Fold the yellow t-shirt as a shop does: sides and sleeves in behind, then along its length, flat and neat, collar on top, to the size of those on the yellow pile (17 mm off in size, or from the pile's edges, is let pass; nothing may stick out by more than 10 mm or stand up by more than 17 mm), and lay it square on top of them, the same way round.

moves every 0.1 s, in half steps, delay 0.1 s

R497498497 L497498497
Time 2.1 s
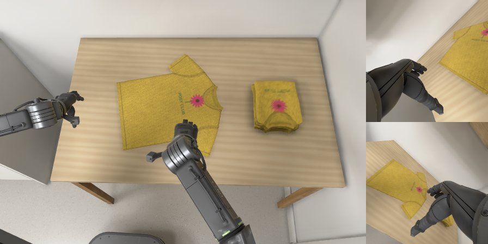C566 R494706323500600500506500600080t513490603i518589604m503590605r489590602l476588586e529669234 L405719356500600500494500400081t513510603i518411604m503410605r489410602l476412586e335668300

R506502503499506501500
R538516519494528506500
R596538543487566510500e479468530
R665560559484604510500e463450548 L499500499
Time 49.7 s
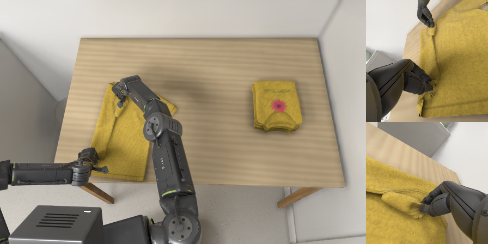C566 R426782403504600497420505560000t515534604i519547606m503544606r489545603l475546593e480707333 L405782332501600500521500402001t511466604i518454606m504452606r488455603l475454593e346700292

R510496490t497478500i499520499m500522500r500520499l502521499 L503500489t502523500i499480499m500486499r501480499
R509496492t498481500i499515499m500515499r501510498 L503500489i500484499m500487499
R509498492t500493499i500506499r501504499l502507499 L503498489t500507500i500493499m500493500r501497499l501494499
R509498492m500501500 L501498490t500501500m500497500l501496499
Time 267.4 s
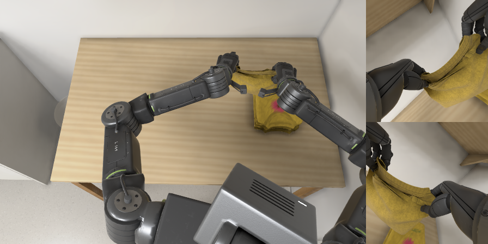C566 R576714385493593536521466592002t513534604i520549607m503550606r489540602l477541591e624682291 L543714393523593528473534410000t506454601i519451607m503434605r490452601l476447592e454694335

B513483495
B508489496
hold
hold
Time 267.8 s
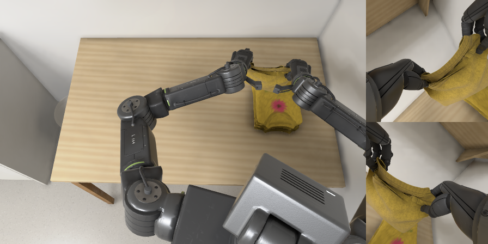C566 R583714387494593536522466591002t513534604i520549607m503550606r489540602l477541591e631682292 L551714395523593528472534410000t506454601i519451607m503434605r490452601l476447592e461694338

hold
hold
hold
hold
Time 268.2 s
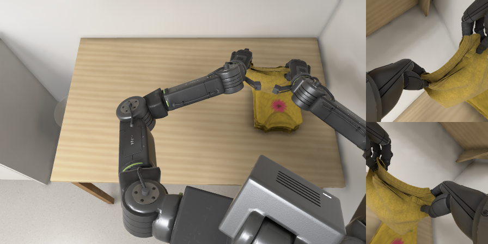C566 R582714387494593536522466591002t513534604i520549607m503550606r489540602l477541591e631682292 L550714395523593528473534410000t506454601i519451607m503434605r490452601l476447592e461694338

hold
hold
hold
hold
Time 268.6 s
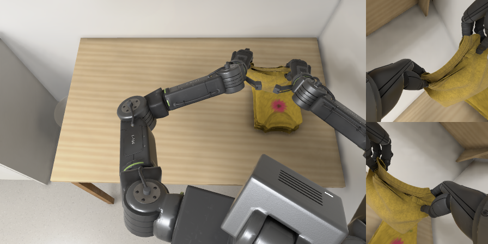C566 R582714387494593536522466591002t513534604i520549607m503550606r489540602l477541591e631682292 L550714395523593528472534410000t506454601i519451607m503434605r490452601l476447592e461694338

hold
hold
hold
hold
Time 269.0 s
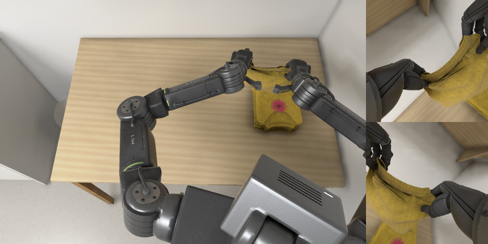C566 R582714387494593536522466591002t513534604i520549607m503550606r489540602l477541591e631682292 L550714395523593528473534410000t506454601i519451607m503434605r490452601l476447592e461694338

hold
hold
hold
hold
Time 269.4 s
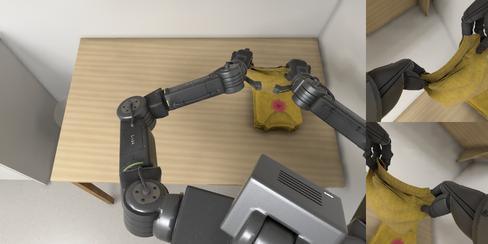C566 R582714387494593536522466591002t513534604i520549607m503550606r489540602l477541591e631682292 L550714395523593528473534410000t506454601i519451607m503434605r490452601l476447592e461694338

R506500503500498500500 L506500500
R513502507 L511502503500498500500
R520504514500496500500 L518504507
R523506517500496500500 L521506510500496500500
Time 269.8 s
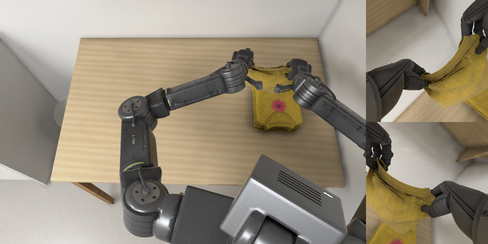C566 R584714388494593536521466592002t513534604i520549607m503550606r489540602l477541591e631682292 L551714396523593528473534410000t505454601i519451607m503434605r490452601l476447592e463694339

R527506519501494499500 L523506511500496497500
R528506520501494499500 L525508512500496497500
R530506521501494499500 L525508512500496497500
R530508521500494500500 L528508512501496499500
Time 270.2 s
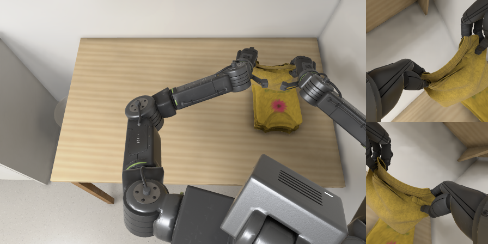C566 R589716392493593536517466592002t513534604i520549607m503550606r489540602l477541591e631682292 L556716398524593528476534409000t505454601i519451607m503434605r490452601l476447592e468695339

R531508523500494500500 L528508514501494499500
R532508524500494500500 L530508516
R531508526501494499500 L531508514500494497500
R531508526501492499500 L531508514
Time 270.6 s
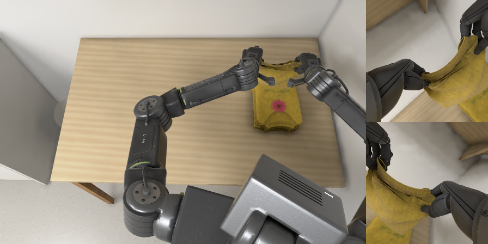C566 R594718396492593535514466593002t513534604i520549607m503550606r489540602l477541591e631682292 L561718401523593529479534408000t505454601i519451607m503434605r490452601l476447592e475695339

R531508526501492499500 L528508514500494497500
R532508524 L528508514
R532508524500494500500 L530508513501494499500
R532508524500494500500 L530508513
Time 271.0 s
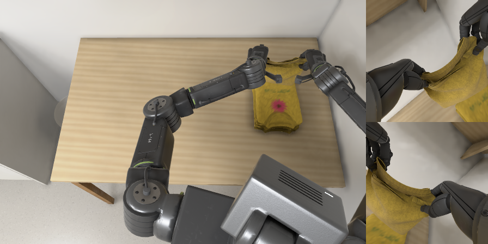C566 R600719401491593535510466593002t513534604i520549607m503550606r489540602l477541591e630681293 L566719404524593529482534408000t505454601i519451607m503434605r490452601l476447592e481695339

R530506524501494499500 L528508512501496499500
R528506523501494499500 L527506513500496497500
R525506520501494499500e484486518 L523506511499496499500
R524506519499494499500 L521506510499496499500
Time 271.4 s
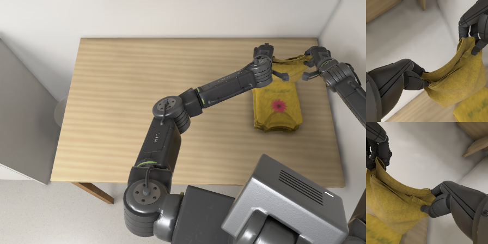C566 R605721405489593535506466594002t514534604i520549607m503550606r489540602l477541591e628679295 L571721406524592530484534407000t505454601i519451607m503434605r490452601l476447592e488695338

R521504516499496499500 L520506509501496499500
R518502513501496499500 L517504509501496499500
R511500509 L511502506
R506500503
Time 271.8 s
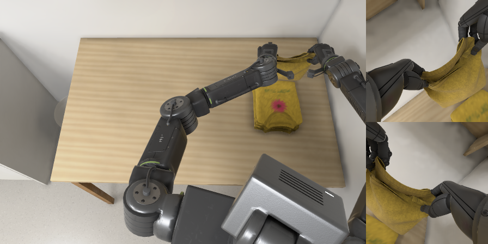C566 R608722408489593535504466594002t514534604i520549607m503550606r489540602l477541591e626678298 L575722408523592530486534407000t505454601i519451607m503434605r490452601l476447592e493694338

hold
hold
hold
hold
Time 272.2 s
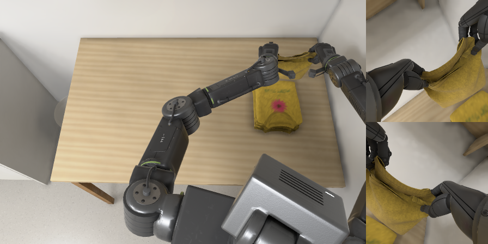C566 R609722408489593535504465594002t514534604i520549607m503550606r489540602l477541591e626678298 L575722408524592531487534407000t505454601i519451607m503434605r490452601l476447592e493694338

L497498497
R496498496
R494496494
hold
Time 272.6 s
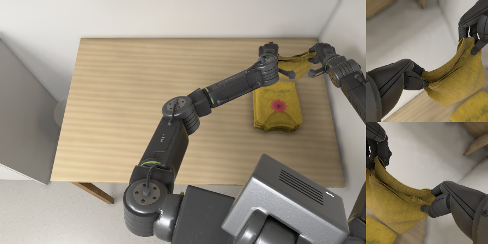C566 R608722408489593535504465594002t514534604i520549607m503550606r489540602l477541591e626678298 L575722408524592531487534407000t505454601i519451607m503434605r490452601l476447592e493694338

hold
hold
hold
R499498499 L497498500 B499500500
R500498503 L501498504 B497501500
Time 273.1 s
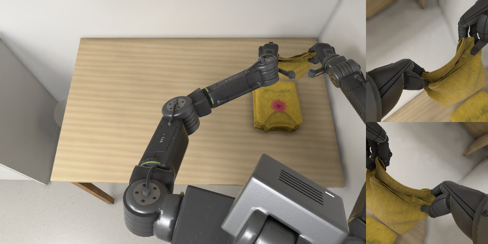C566 R608722408489593535504465594002t514534604i520549607m503550606r489540602l477541591e626678297 L575722408523592531487534407000t505454601i519451607m503434605r490452601l476447592e493694338

R504498510 L506498511 B493502500
R506496514 L508496517 B490502500
R508496517 L508494520 B488503500
R511496520 L511496520 B488503500
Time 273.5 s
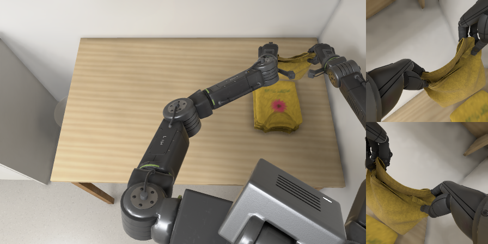C566 R608722407489593535503466594002t514534604i520549607m503550606r489540602l477541591e622678296 L575722408524592530487534407000t505454601i519451607m503434605r490452601l476447592e495692334

R511498523 L511498523 B489503500
R511498520 L510500521 B491502500
R507500513 L507500516 B494502500
R503498506
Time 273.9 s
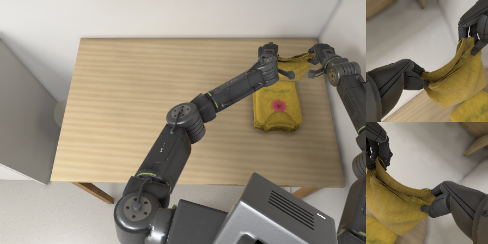C566 R608722408489593535503466594002t514534604i520549607m503550606r489540602l477541591e614678296 L575722408524592530487534407000t505454601i519451607m503434605r490452601l476447592e498689330

hold
R499498499
hold
hold
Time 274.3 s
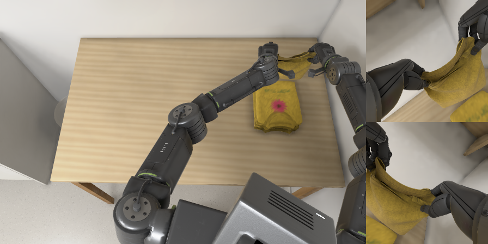C566 R608722409489593535504466594002t514534604i520549607m503550606r489540602l477541591e613679297 L575722409524592530487534407000t505454601i519451607m503434605r490452601l476447592e498689330

L496496496
hold
hold
hold
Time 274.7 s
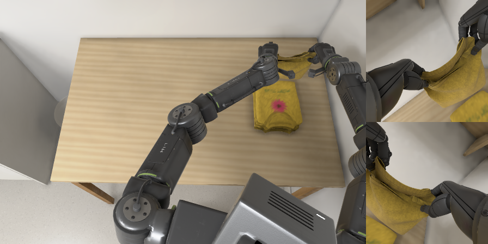C566 R608722408489593535504465594002t514534604i520549607m503550606r489540602l477541591e613678297 L575722409524592531487534407000t505454601i519451607m503434605r490452601l476447592e498689330

hold
hold
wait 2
R494504494 L496504496
R494510494 L496510496
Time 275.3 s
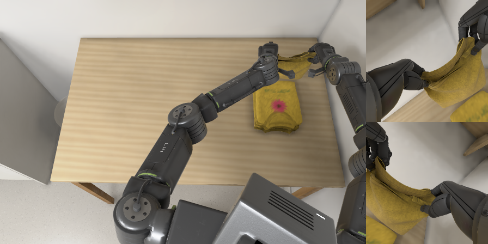C566 R608722408489593535504465594002t514534604i520549607m503550606r489540602l477541591e613679297 L575722409524592531487534407000t505454601i519451607m503434605r490452601l476447592e498689330

R493516493501498499500 L494516494503498500500
R494518491503498500500 L493520493
R494520489 L493522490504498499500
R493520487506500500500 L493522490
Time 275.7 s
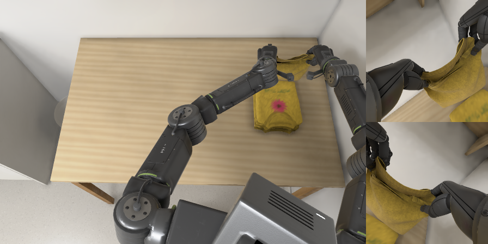C566 R608726408489593536503465593002t514534604i520549607m503550606r489540602l477541591e613681297 L574726408523592532488535407000t505454601i519451607m503434605r490452601l476447592e498691329

R494522486506498500500 L493522487504500499500
R493522484507498499500 L493524484506500500500
R496524482506500500500 L494524483507500499500
R496524479507500499500 L494524480510500499500
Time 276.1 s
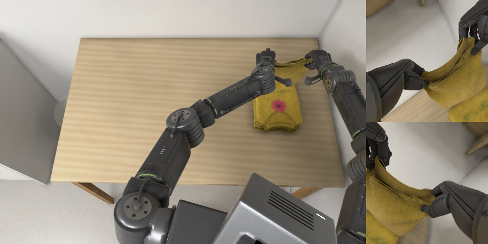C566 R607730407489592539502461592002t514534604i520549607m503550606r489540602l477541591e615683295 L574730406524591535488538408000t505454601i519451607m503434605r490452601l476447592e496695328

R497524472510500499500 L496524473510500499500
R493524465511500500500 L496524467513500499500
R495524458514500500500 L497524460513500499500
R493522453516500502500 L497524458514500497500
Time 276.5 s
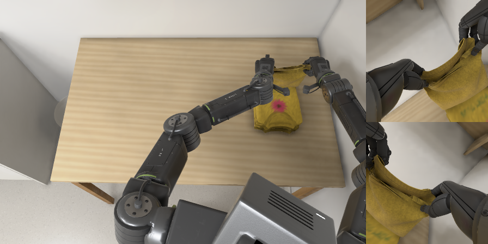C566 R607734402489589544502456590002t514534604i520549607m503550606r489540602l477541591e619688289 L574734402524588541488544411000t505454601i519451607m503434605r490452601l476447592e493700326

R495522452517498500500 L496524456516500499500
R495524452517498500500 L496526456517500497500
R496526456516500499500 L496526459516500499500e487528484
R496528459516500499500 L496528462514500497500e490524484
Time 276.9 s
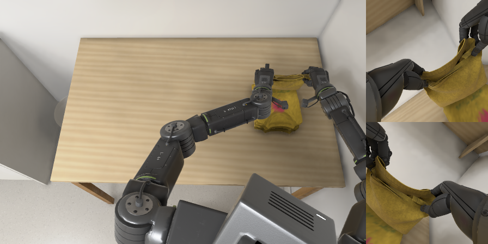C566 R607738395489585552502448585002t514534604i520549607m503550607r489540602l477541591e623699280 L574738395525584549489552415000t505454601i519451607m503434605r490452601l476447592e490706323

R497530463514500500500 L495530463514500497500e493524484
R496532465514500500500 L496530465514500497500
R497532466514500500500 L497532466513500499500
R496530467514500500500 L497530469513500499500
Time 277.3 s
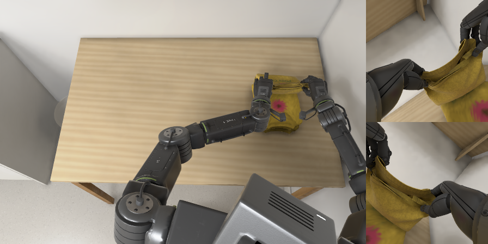C566 R607743390489580558502441581002t514534604i520549607m503550607r489540602l477541591e621708272 L573743390526579555490559420000t505454601i519451607m503434605r490452601l476447592e488710320

R497530469514500500500 L497530469513500499500
R497528472513500499500 L497530472513500499500
R499528473513500499500 L497528475513500499500
R497524477511500500500 L497524477510500499500
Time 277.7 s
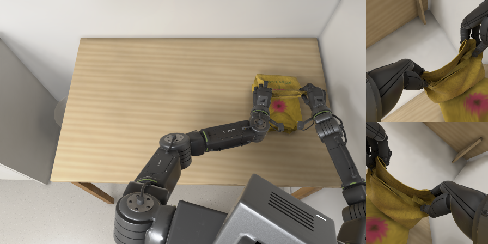C566 R607748385489576564501435576002t514535604i520549607m503550607r489540602l477541591e618716266 L573748385527575561490565424000t505454601i519451607m503434605r490452601l476447592e489714317

R497518483 L497516483
hold
hold
hold
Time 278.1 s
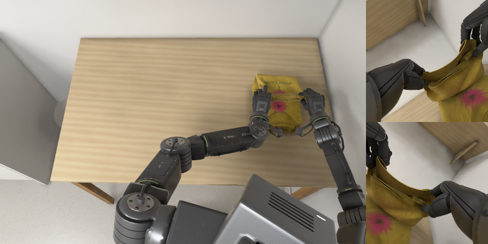C566 R607751383489574567502433574002t514535604i520549607m503550607r489540602l477541591e616718264 L573751384527573563491567426000t505454601i519451607m503434605r490452601l476447592e489716316

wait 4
R499496499 L496498499
hold
hold
R497498500 L496498499
hold
hold
hold
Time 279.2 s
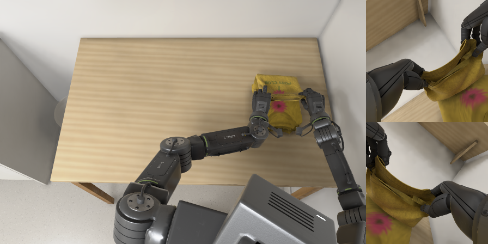C566 R607751384489574567502433574002t514535604i520549607m503550607r489540602l477541591e616718265 L573751384527573563491567426000t505454601i519451607m503434605r490452601l476447592e488716316

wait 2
R499504493503500500500 L499502493503500500500
R500510486506500500500 L499508487506500500500
R500516480508500500500 L500516480508498500500
R502518479510500499500 L500520477510498499500
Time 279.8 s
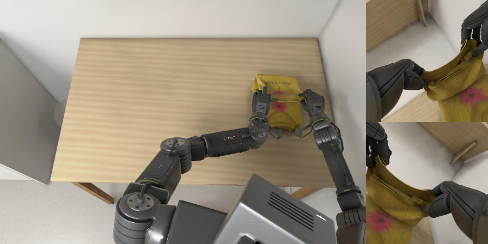C566 R607752382489572568502431573002t514535604i520549607m503550607r489540602l477541591e615720263 L573752382527572564491568428000t505454601i519451607m503434605r490452601l476447592e489717315

R500522477510500499500 L500522477511496500500
R502522479510502499500 L500522477511496500500
R500524477511502500500 L499524476511496500500
R500526477513500499500 L502524476511498500500
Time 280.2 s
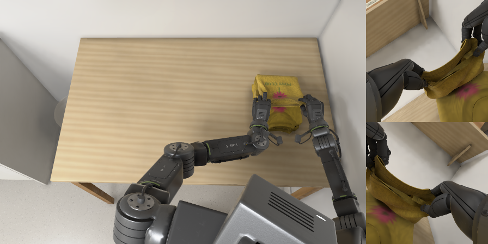C566 R607756379489568572502428569002t514535604i520549607m503550607r489540602l477541591e612724260 L573756379525567569493573432000t505454601i519451607m503434605r490452601l476447592e492719311

R500526477513500499500 L500526477511498500500
R499526479510500499500 L499526479510496499500
R499524482510500499500 L497526480510496499500
R499524482510500499500 L496524482510496499500
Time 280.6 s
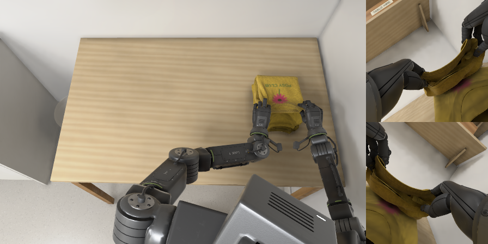C566 R607760376490564576501423564002t514535604i520549607m503550607r489540602l477541591e609726258 L574760376524563574494577436000t505453601i519451607m503434605r490452601l476447592e495720308

R499524484510500499500 L497524483508498500500
R496524484508500500500 L497522486508498500500
R496520487508500500500 L497520486507498501500
R499518487 L497518489507496501500
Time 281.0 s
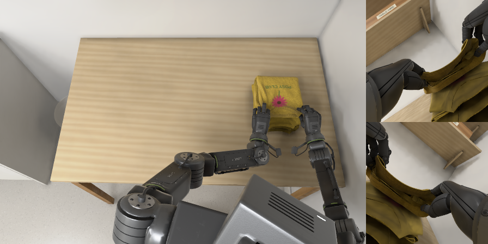C566 R607764374490560580501420560002t514535604i520549607m503550607r489540602l477541591e606728257 L574764374523559577495580440000t505453601i519451607m503434605r490452601l476447592e499721305

R499516490506502500500 L497516489507498501500
R497514491506502500500 L497512491506498500500
L499508493
Lm500507498
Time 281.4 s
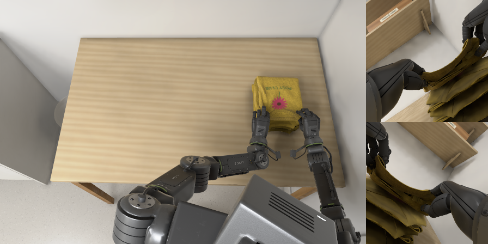C566 R607767373490557582501418557002t514535604i520549607m503550607r489540602l477541591e604729258 L574767372522556579495582443000t505453601i519451607m503434605r490452601l476447592e503721302

L497500497
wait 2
R499500499
R501500499 L499500499
R503500497503500500500 L501502499503500500500
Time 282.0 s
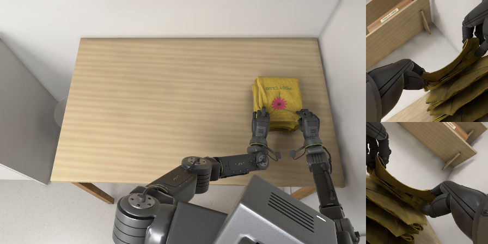C566 R608767372490557582502418557002t514535604i520549607m503550607r489540602l477541591e604729258 L574767372522557580496582443000t505453601i519451607m504434605r490452601l476447592e503721302

R503500497 L501502499503502500500
R503502497 L501502499
R503502497 L501500499
hold
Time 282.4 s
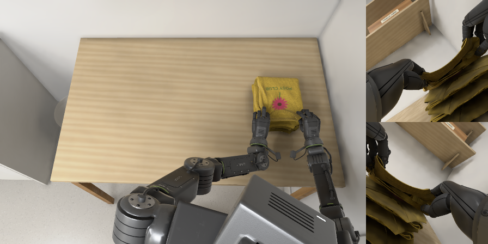C566 R608768372490556582502417556002t514535604i520549607m503550607r489540602l477541591e604728259 L574768372523556580495583444000t505453601i519451607m504434605r490452601l476447592e505720301

hold
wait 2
Rt503529484i496477490 Lt511476486
R499496499t502519491i497486494m500494496r500506501l498506502 Lt510488494i498514494m500505499r500496501l500497500
Rt499496499i498503498m500506498r500515501l498517502 L497496497t508513503i499495499m500503500r500488501l500491500
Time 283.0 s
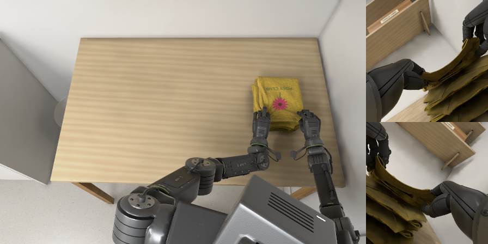C566 R609768372490556582502417556002t514535604i519550607m503551607r489541602l476543592e604728259 L575768372523556580495583444000t505454601i519451607m504434605r490451601l476447592e506720301

R499494499503502500500t499479501i499514499m500510498r500520501l500523500 L497494497t508530504i499488499m500501500r500484501l500488500
R497494497t499477501i499515499m501513499r500519500l502518499 Lt509530503i498483499r500486500l500490500
R497494497t500481500i500513499m500511500r501511499 L497494497t505528499i498485498l501493499
R496496496t500484500i500505499m500506500r501506499l501505499 L499496496t502520499i499493499
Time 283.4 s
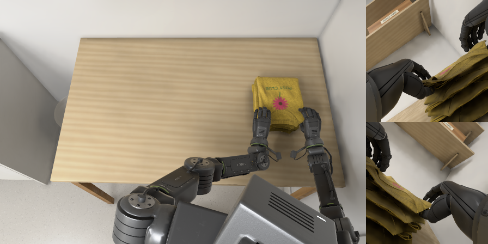C566 R609767372491555583502417555031t513520604i518565605m503564605r489563603l477565592e604729258 L575767372523555580495583444030t514478604i517435605m504435605r490434602l477434592e505720301

R499498496t500486500i500501500 L499496496t500517500i500499500
R499498496t499487500 Lt499515500
L499498496t499514500
R497498494t499489501 L497498494503500500500t498513500
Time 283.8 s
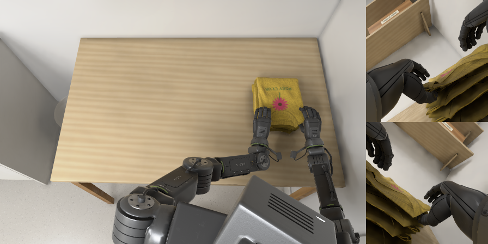C566 R609766372491555583502417555040t513513603i518566605m503566605r490566602l477568592e604729257 L575766372523556580495583444039t514486603i517434605m504435605r490433602l477432591e504721301

R499498493
R499500490t499491501 L497500491
R499502487 L497500489t498510501
R497502483 L496500484
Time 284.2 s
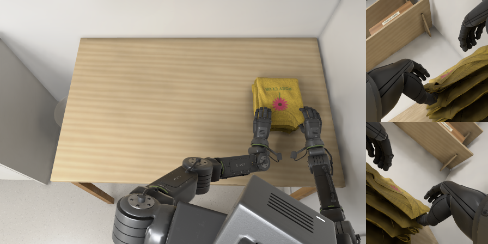C566 R609766371491555583502417555041t513512604i518566605m503566605r490566602l477568592e605729256 L575766371523555581495583445041t514488603i517434605m504435605r490433602l477432591e504721301

R497500480t499492500 L496500482
R499500479 L496500479t498509500
R497500477 L496500476
R497500477t499493500 L496500476
